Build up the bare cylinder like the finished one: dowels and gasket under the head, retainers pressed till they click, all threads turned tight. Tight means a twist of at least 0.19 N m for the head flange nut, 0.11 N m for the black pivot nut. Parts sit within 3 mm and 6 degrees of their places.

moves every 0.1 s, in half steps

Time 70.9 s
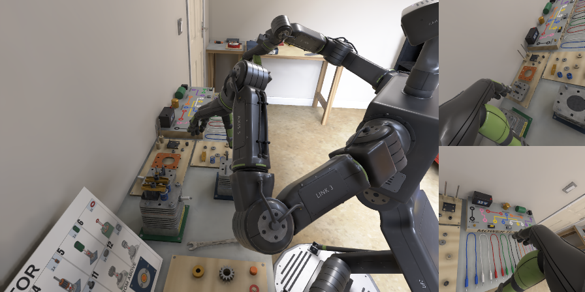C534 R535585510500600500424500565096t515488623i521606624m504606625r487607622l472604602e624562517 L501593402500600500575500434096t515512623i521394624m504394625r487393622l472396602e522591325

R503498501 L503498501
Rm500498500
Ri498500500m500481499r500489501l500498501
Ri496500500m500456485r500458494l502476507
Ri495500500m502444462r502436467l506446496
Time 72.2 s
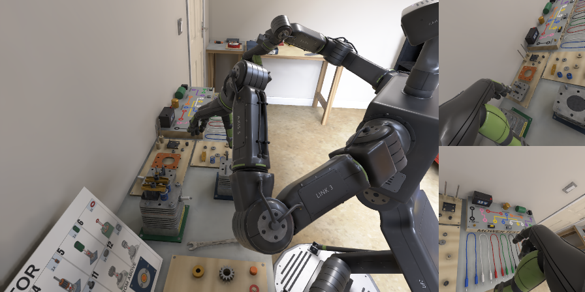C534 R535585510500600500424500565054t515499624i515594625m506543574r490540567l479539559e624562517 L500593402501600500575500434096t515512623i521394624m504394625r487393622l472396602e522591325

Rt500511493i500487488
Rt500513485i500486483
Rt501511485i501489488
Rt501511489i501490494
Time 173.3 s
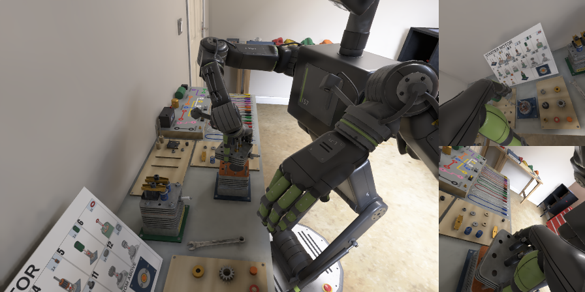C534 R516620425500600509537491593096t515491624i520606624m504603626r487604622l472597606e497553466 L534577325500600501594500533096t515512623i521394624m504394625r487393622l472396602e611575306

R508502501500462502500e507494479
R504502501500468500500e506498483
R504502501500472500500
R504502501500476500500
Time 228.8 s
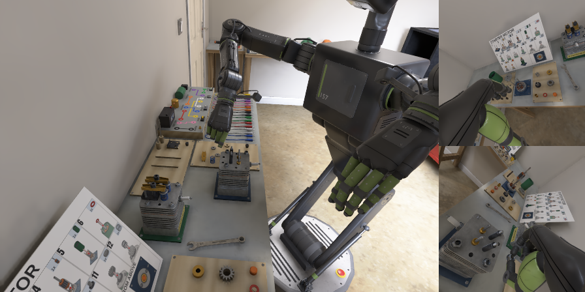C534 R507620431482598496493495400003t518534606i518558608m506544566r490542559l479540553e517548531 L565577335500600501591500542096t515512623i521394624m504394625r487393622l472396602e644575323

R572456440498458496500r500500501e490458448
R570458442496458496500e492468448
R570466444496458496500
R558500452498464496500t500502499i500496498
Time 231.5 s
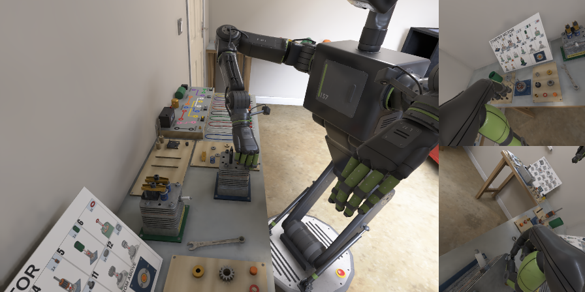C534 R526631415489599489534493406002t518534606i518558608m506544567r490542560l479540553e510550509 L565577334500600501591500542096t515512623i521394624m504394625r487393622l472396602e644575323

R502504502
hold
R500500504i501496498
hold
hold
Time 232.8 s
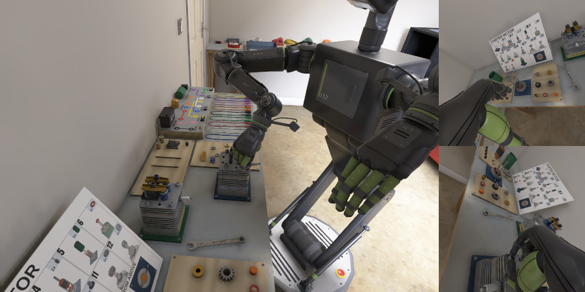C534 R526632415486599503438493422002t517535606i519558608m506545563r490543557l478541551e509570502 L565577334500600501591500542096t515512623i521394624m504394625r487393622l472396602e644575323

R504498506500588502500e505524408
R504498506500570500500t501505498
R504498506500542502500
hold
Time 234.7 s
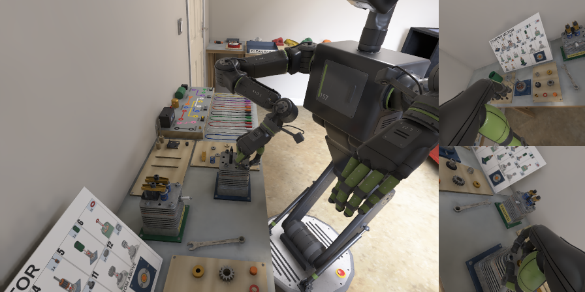C534 R527630416487599508412493454010t517530606i519564608m506545563r489543556l478542551e511574487 L565577334500600501591500542096t515512623i521394624m504394625r487393622l472396602e644575323

R502468504m500499505r500498503l500499501
R502470504i499500499m500500506r501498506l501498505
R500482502t500500501m500500506r500499505l500498504
R500492502m500500506r500500503l501498506
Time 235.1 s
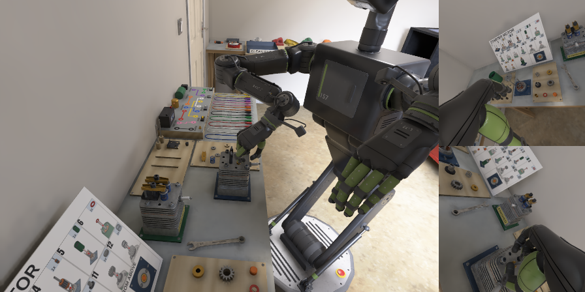C534 R527625416487599508412492454010t517530606i518564607m506544569r490541561l478540555e510571487 L565577334500600501591500542096t515512623i521394624m504394625r487393622l472396602e644575323

Rm500499505r500500502
Rm500499504r500500502l501499504
Ri500500501m500500502r500500502l500500501
Rt501497504i499504506r500500502
Rt500486513i497517515r500500502
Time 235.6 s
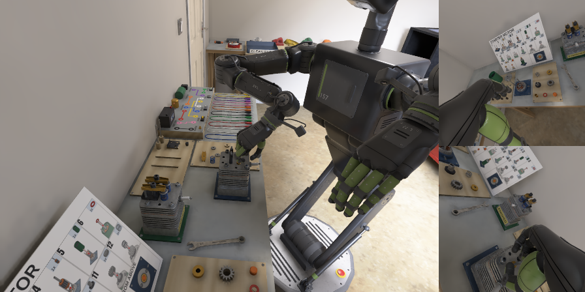C534 R527625416487599508412493454011t518529607i517565610m506544574r490541564l478539558e510571487 L565577334500600501591500542096t515512623i521394624m504394625r487393622l472396602e644575323

Rt501471517i497531516
Rt499465512i499535508r500500502l501500501
Rt499473504i501523501
Rt497486499
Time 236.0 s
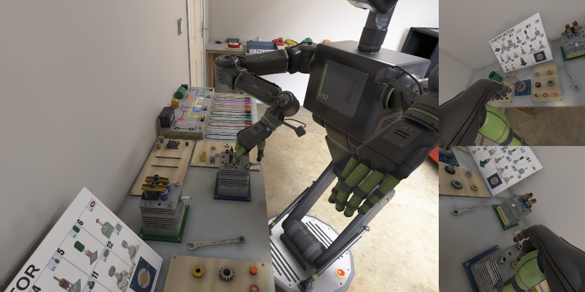C534 R527625416487599508412493454065t517494624i515603624m506544574r490541566l479539559e510571487 L565577334500600501591500542096t515512623i521394624m504394625r487393622l472396602e644575323

Rt498494499
hold
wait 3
R502496502500488500500t500508501i500493501
R502494502502474502500t500516501i500483501
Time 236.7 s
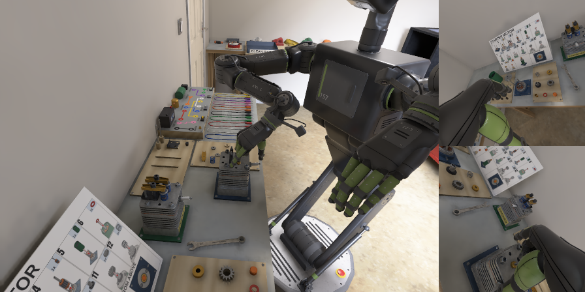C534 R527625416487599508413493451069t515489623i516603624m506544574r490541566l479539559e510571488 L565577334500600501591500542096t515512623i521394624m504394625r487393622l472396602e644575323

R502492504504458504500t500515501e493476534
R502492504504446504500t499513500i499487500e493470546
R502492502506436504500t499513500i499486500
R504494502506430504500t500514500i500486500
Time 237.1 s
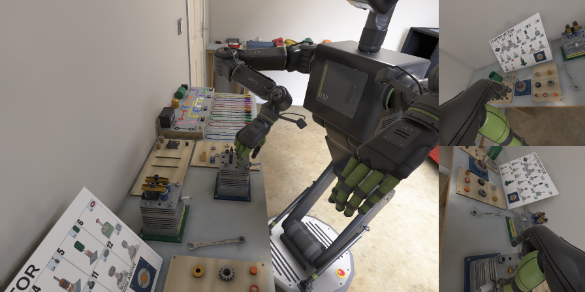C534 R527624416481598506438493422041t515508624i515584625m506544574r490541566l479539559e509566497 L565577334500600501591500542096t515512623i521394624m504394625r487393622l472396602e643575323

R504494504506428506500t500513500i500488500
R504492504506430506500t500510500i500488500e502472556
R504494502506434504500t500509500i500489500e503468544
R502494502504442504500t500509500i500495500
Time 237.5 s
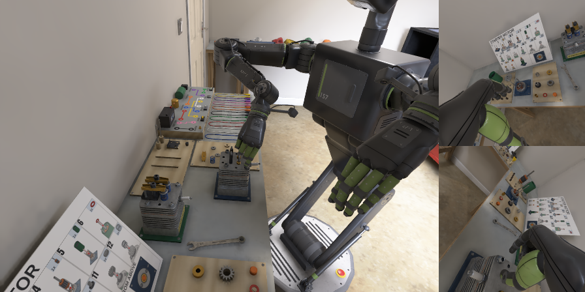C534 R527623416475597500487496401019t515522624i515568625m506544574r490541566l479539559e509560508 L565577334500600501591500542096t515512623i521394624m504394625r487393622l472396602e644575323

R502500502504458502500t500508500i500495500
R500504502502474502500t501508498i501490498m500500499r500500499
R502506504500486500500t500503500i500497500m500500501r500499500
Rt501512496i502488496m500500499r500500499l500500499
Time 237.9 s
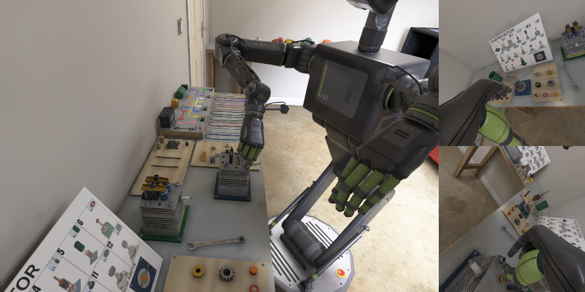C534 R528624416474597496509498400006t515531623i516560624m506544574r490541566l479539559e510558511 L565577334500600501591500542096t515512623i521394624m504394625r487393622l472396602e644576323

R500498502500500500500t500499501i500504501m500500501r500499500l500500501
Rt501508498i501492498m500500499r500500499l500500499
R500498502500502500500t500494502i499507502m500500501r500500501l500500501
R502506502500508500500
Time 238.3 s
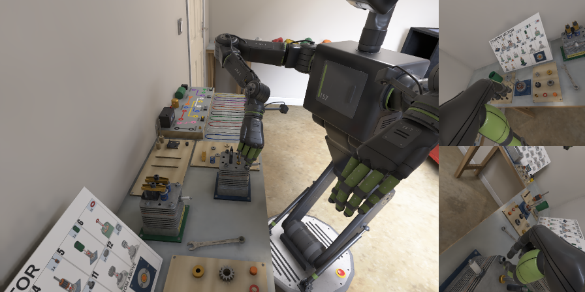C534 R527624416474597496509498400000t516536623i516556624m506544574r490540566l479539559e510558511 L565577334500600501591500542096t515512623i521394624m504394625r487393622l472396602e644576323

R502514502500512500500
R502518500500514500500t499498501
R500516500498516500500
R500510502
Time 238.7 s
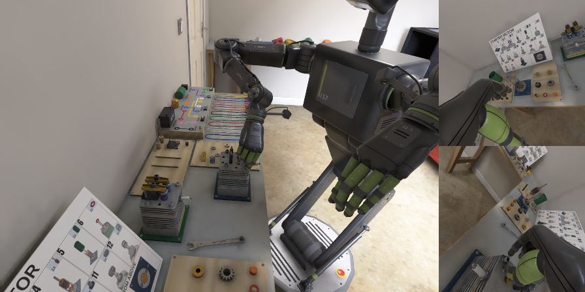C534 R527627415474597498499498400008t515530625i516563625m507544575r490540567l478539560e509562509 L565577334500600501591500542096t515512623i521394624m504394625r487393622l472396602e644576323

hold
hold
Rt500505500i500497501
hold
Ri500496500
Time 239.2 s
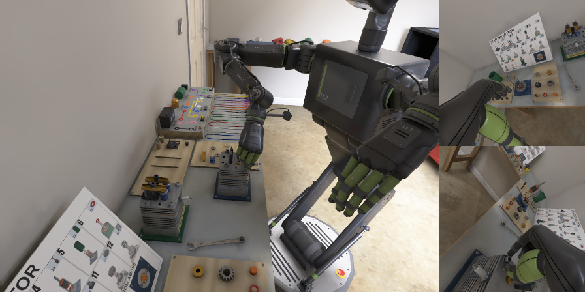C534 R527628415474597498498497400004t515534625i516561626m507544575r490540567l478539560e509563509 L565577334500600501591500542096t515512623i521394624m504394625r487393622l472396602e643576323

Rt501506498i501495498m500500499r500500499l500500499
Rt500501499i500497499
Rt500501499
R502498502500506500500t500502499l501500500
R502498502500528500500t501508498i501493498m500500499r500500499e495502476
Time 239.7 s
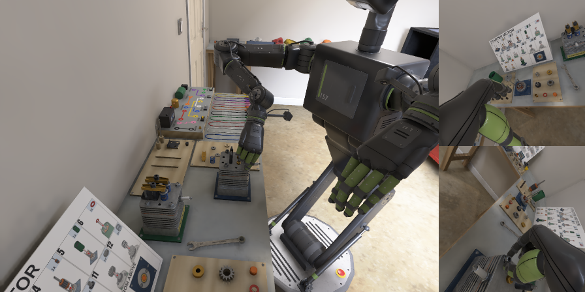C534 R527628415474597500493498400002t515535624i515560626m507544574r490540566l479539559e509563509 L565577334500600501591500542096t515512623i521394624m504394625r487393622l472396602e643576323

R502498500500554500500t501513496i502488496m500500497r500500497l501500497
R502498498500576502500t502514496i503485495
R502498498500590502500m500500497r500500497
R500496498500596502500i502486495m500500497r500500497l501501498e511526396
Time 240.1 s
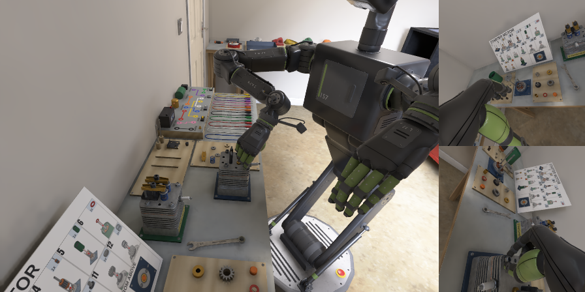C534 R527628415479597514439498421000t514536624i517559626m507544570r490540562l479539556e509568494 L565577334500600501591500542096t515512623i521394624m504394625r487393622l472396602e644575323

R500496498500596500500i501487495m500500497l501501498
R500496498500596500500t502511496i501489496m500500497r500500497l500501498e523510403
R500496500500596500500t502510497i501491497m500500497l500500498e525476407
R498496500502596502500t502509497i501492497m500500497r500501497l500500498e527444411
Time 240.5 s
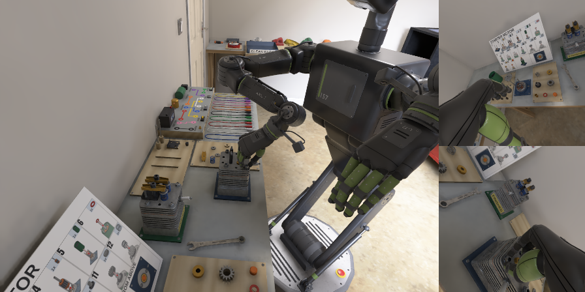C534 R528628415494597524402498481001t514536624i516559625m507544567r490540559l479540554e513569474 L565577334500600501591500542096t515512623i521394624m504394625r487393622l472396602e644575323

R498494500502594500500i502491497m500500497l500501498e532436423
R498494500500582500500i502490496m500500497r500501498e528442443
R498494500498566500500t503511496i502487495r500501498l500501499e525454457
R500494502498538500500t503513496i502485495m500501498l500501499
